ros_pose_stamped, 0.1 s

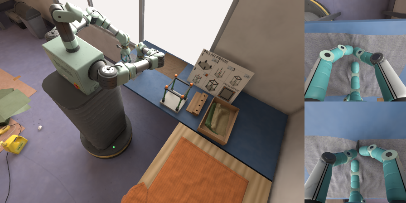R 509 -54 814, 0 -1 -100, -87 49 0, 15, tips 0 -4 144, 15 9 144, -21 12 146. L 508 121 816, 0 1 -100, 86 51 1, 17, tips 0 2 147, 10 -7 147, -30 -18 146. Base. Camera -272 -690 1875, 46 27 -85, 61 -79 7
right_pose: {position: {x: 0.5089, y: -0.0544, z: 0.8143}, orientation: {x: 0.503, y: -0.864, z: 0.003, w: 0.001}}
right_gripper: {position: 0.0146}
right_thumb: {thumb_x: 0.0000, thumb_y: -0.0043, thumb_z: 0.1438}
right_index: {index_x: 0.0151, index_y: 0.0087, index_z: 0.1440}
right_middle: {middle_x: -0.0210, middle_y: 0.0119, middle_z: 0.1456}
left_pose: {position: {x: 0.5077, y: 0.1212, z: 0.8158}, orientation: {x: -0.497, y: -0.868, z: -0.005, w: 0.001}}
left_gripper: {position: 0.0173}
left_thumb: {thumb_x: 0.0000, thumb_y: 0.0023, thumb_z: 0.1471}
left_index: {index_x: 0.0102, index_y: -0.0074, index_z: 0.1471}
left_middle: {middle_x: -0.0303, middle_y: -0.0177, middle_z: 0.1463}
base: {forward: 0.0000, left: 0.0000, turn_left: 0.000}

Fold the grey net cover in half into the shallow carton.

right_pose: {position: {x: 0.5096, y: -0.0547, z: 0.8138}, orientation: {x: 0.503, y: -0.864, z: 0.003, w: 0.001}}
right_gripper: {position: 0.0004}
right_thumb: {thumb_x: 0.0000, thumb_y: -0.0037, thumb_z: 0.1433}
right_index: {index_x: 0.0132, index_y: 0.0077, index_z: 0.1430}
right_middle: {middle_x: -0.0123, middle_y: 0.0071, middle_z: 0.1434}
left_pose: {position: {x: 0.5079, y: 0.1208, z: 0.8144}, orientation: {x: -0.497, y: -0.867, z: -0.003, w: 0.001}}
left_gripper: {position: 0.0145}
left_thumb: {thumb_x: 0.0000, thumb_y: -0.0007, thumb_z: 0.1460}
left_index: {index_x: 0.0077, index_y: -0.0043, index_z: 0.1455}
left_middle: {middle_x: -0.0278, middle_y: -0.0163, middle_z: 0.1460}
base: {forward: -0.0001, left: 0.0001, turn_left: 0.000}
